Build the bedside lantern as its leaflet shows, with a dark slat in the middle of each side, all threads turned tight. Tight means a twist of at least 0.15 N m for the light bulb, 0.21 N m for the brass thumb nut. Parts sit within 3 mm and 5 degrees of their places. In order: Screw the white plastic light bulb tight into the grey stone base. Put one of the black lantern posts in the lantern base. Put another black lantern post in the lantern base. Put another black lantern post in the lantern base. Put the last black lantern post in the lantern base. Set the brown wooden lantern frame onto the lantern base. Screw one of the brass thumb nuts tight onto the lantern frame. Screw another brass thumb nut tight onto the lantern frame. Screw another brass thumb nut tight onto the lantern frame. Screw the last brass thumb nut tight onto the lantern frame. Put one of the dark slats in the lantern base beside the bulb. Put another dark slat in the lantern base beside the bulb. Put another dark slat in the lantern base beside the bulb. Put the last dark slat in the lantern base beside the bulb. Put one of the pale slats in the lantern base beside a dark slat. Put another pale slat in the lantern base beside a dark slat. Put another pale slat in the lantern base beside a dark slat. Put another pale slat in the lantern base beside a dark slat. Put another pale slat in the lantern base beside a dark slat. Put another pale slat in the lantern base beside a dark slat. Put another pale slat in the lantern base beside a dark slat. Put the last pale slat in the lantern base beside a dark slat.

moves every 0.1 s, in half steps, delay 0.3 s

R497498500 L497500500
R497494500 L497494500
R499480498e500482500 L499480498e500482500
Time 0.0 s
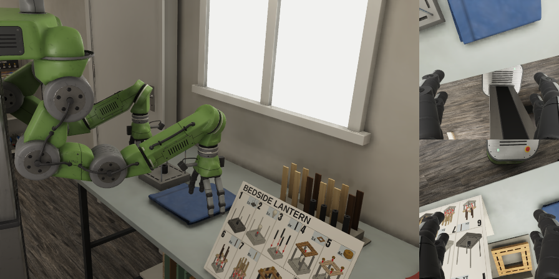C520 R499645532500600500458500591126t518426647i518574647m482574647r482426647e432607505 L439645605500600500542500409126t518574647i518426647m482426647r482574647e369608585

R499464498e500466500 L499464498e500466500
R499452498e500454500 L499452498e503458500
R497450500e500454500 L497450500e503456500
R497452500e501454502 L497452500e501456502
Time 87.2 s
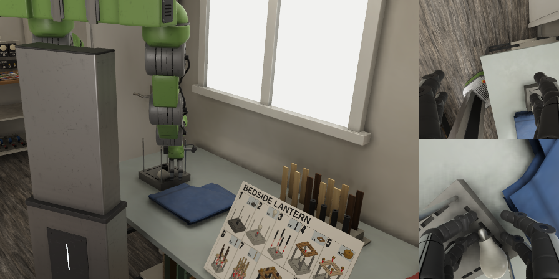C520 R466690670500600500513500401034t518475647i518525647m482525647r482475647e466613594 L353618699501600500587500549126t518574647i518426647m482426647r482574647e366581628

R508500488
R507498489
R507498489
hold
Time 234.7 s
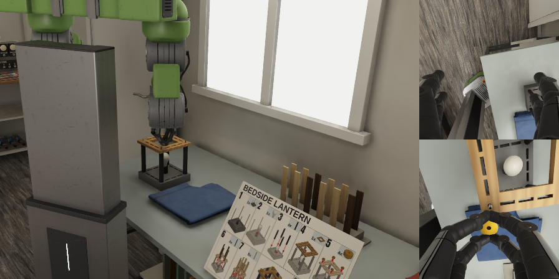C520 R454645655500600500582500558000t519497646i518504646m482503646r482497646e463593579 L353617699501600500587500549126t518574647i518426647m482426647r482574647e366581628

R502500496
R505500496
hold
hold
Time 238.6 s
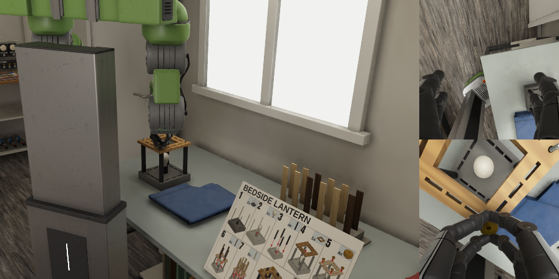C520 R451650660500600500594500467000t519496646i518503646m482503646r482498646e462600585 L353617699501600500587500549126t518574647i518426647m482426647r482574647e366582628

R503498500500610500500
R504498499500610500500
R504498499502610499500
R504498499502610499500
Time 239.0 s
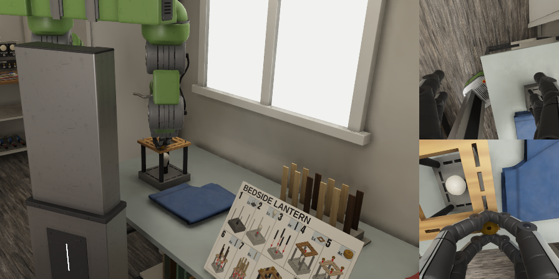C520 R451650660500600500540500408000t519496646i518503646m482504646r482499646e462604585 L353617699501600500587500549126t518574647i518426647m482426647r482574647e366582628

R504498499500610500500
R504498499500612500500
R504498499500610500500r500512494
R503498497500610500500
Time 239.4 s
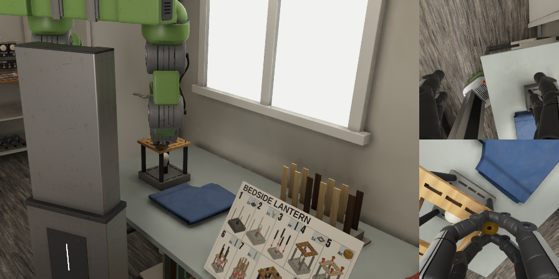C520 R451650660500600500469500405000t519496646i518503646m482505647r482499646e462606586 L353617699501600500587500549126t518574647i518426647m482426647r482574647e366582628

R503498497500610500500
R502500499500610500500
R502500499500610500500
R502498499500610500500
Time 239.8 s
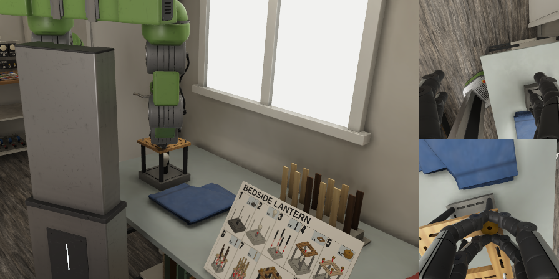C520 R451650660500600500405500468000t519496646i518503646m482506647r482499646e462610587 L353617699501600500587500549126t518574647i518426647m482426647r482574647e366582628

R502498499500610500500
R502500499498610501500e500502506
R503500500498610501500
R503498497500610500500
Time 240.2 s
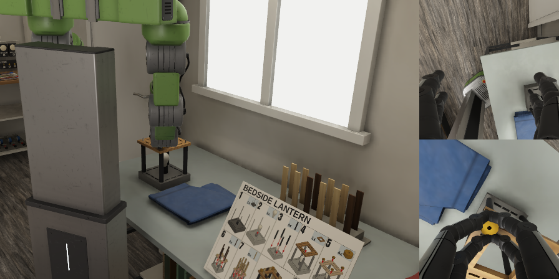C520 R451651660500600501408500539000t519496646i518503646m482505647r482499646e462612587 L353617699501600500587500549126t518574647i518426647m482426647r482574647e366582628

R503498497500610500500
R503500500500610500500
R503500497500610500500
R503498497500602500500
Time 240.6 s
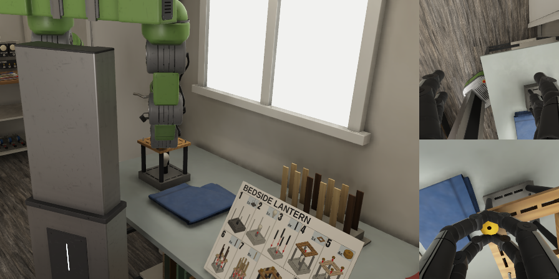C520 R451651660500600500476500597000t519495646i518503645m482505647r482499646e462614588 L353617699501600500587500549126t518574647i518426647m482426647r482574647e366582628

R502500499500564500500
R502500499500524500500
Re502484493
hold
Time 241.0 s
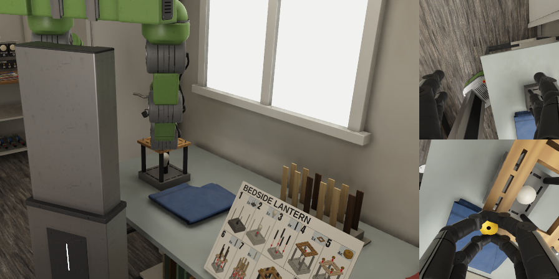C520 R451651660500600500540500592000t519495646i518502645m482505646r482499646e462615589 L353617699501600500587500549126t518574647i518426647m482426647r482574647e366582628

hold
R503500497501496502500t499504497i500496497m500493496r500505496
Rt499495499i500507500m500504499r500493499
R502500499500500500500t499488500i500515501m500512500r500484500
R500498497500504500500t499487501i500517502m500514501r500483502
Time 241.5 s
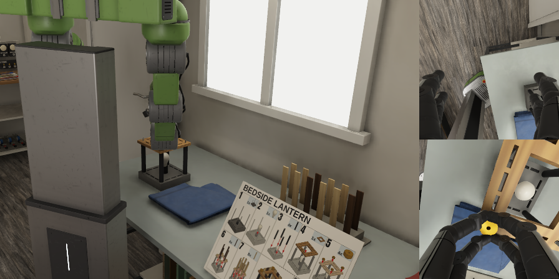C520 R451651660500600500544500590000t519495646i518502645m482505646r482499646e462616589 L353617699501600500587500549126t518574647i518426647m482426647r482574647e366582628

R499498496500500500500t499489501i500516502m500512501r500484502
R500498494500488500500t500496501i500506501m500505501
R500498494500450500500t500500501i500501500r500498500
R500498497500412500500t500502500i500498500r500502500
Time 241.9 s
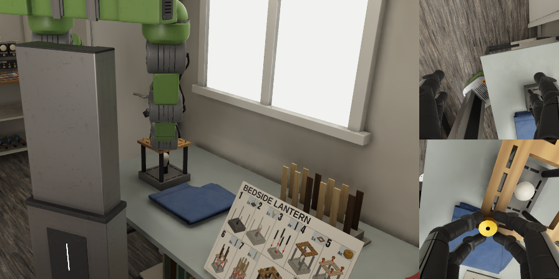C520 R451651661500600500545500589020t518482646i518518646m482517646r482483646e462616589 L353617699501600500587500549126t518574647i518426647m482426647r482574647e366582628

R500498497500396500500
R502500499500392500500
R500500497501392502500
R502498496501392502500
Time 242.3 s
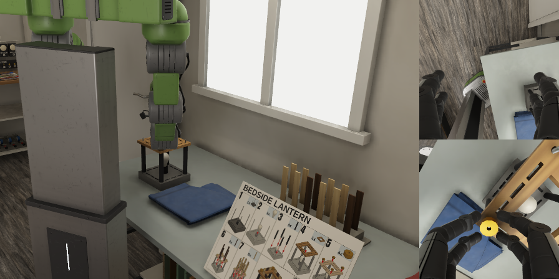C520 R451651660500600500501500600021t518482647i518519647m482518647r482481647e462615589 L353617699501600500587500549126t518574647i518426647m482426647r482574647e366582628

R502498496500392500500
R502498499502392499500
R500498497500392500500
R500498497500392500500
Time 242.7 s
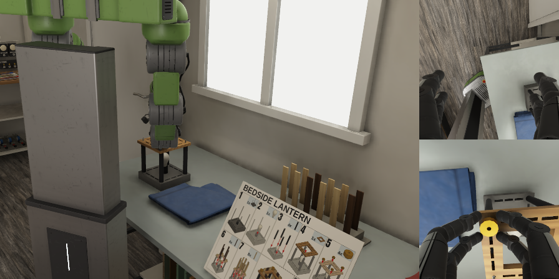C520 R451651660500600500421500562020t518482647i518518647m482518647r482482647e462613588 L353617699501600500587500549126t518574647i518426647m482426647r482574647e366581628

R502498499500392500500
R503500497500392500500
R502498496500392500500
R502500496500392500500
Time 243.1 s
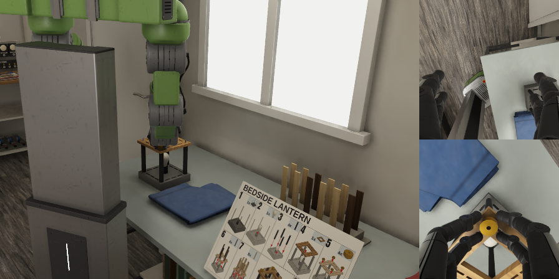C520 R451651660500600500401500485020t518482647i518518647m482518647r482482647e462610587 L353617699501600500587500549126t518574647i518426647m482426647r482574647e366582628

R500498497503392500500
R500498497501392502500
R500498497500392500500
R502500499500392500500
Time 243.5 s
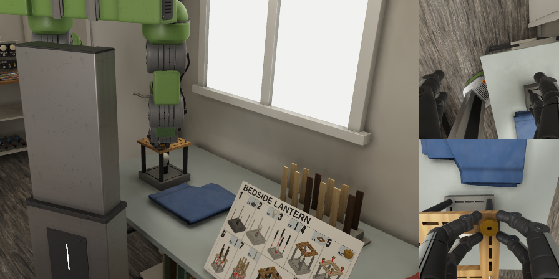C520 R451651660500600500435500424020t518482647i518518647m482518647r482482647e462608586 L353617699501600500587500549126t518574647i518426647m482426647r482574647e366581628

R503500497500392500500
R502498496502392499500
R500498497503392500500
R500498497500392500500
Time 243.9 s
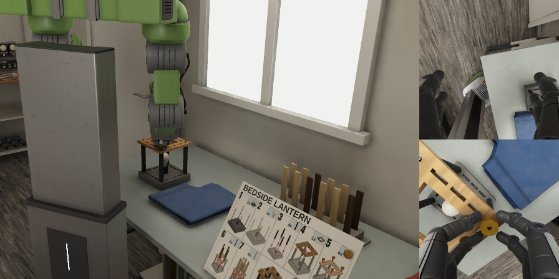C520 R451651660500600499521499402020t518482647i518518647m482518647r482482647e462604586 L353617699501600500587500549126t518574647i518426647m482426647r482574647e366582628

R503498497500392500500
R500498497500392500500t500503500i500497500m500496500r500503500
R502498499500392500500t500505500i500495500m500494500r500505500
R500500497500398500500t500505500i500495500m500494500r500505500
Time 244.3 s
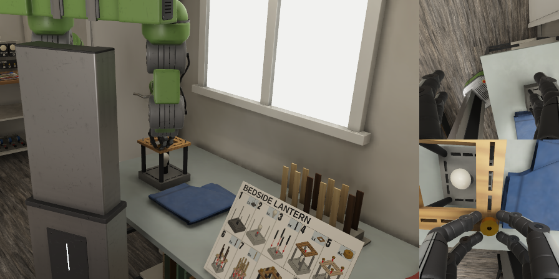C520 R451651660500600500580500440020t518482647i518518647m482518647r482482647e462602585 L353617699501600500587500549126t518574647i518426647m482426647r482574647e366582628

R502500496501436502500t500505500i500495500m500494500r500505500
R502498496501474502500t500505500i500495500m500494500r500505500
R503498497500492500500t500505500i500495500m500494500r500505500
R502498499500496500500t500505500i500495500m500494500r500505500
